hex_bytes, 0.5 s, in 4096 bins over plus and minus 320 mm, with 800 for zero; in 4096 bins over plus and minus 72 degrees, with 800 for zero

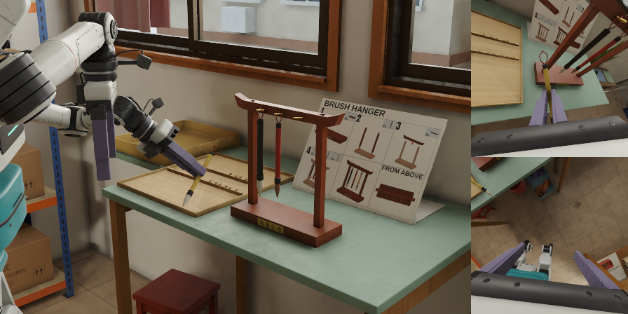R -258 374 1150, 0 100 0, 11 0 -99, 128. L -102 530 1539, 74 67 8, 57 -54 -62, 11. Base. Camera 679, 0 30 95, 100 1 0

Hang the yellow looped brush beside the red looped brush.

800800800800800800000808B0791776EA73A29FFC800800800
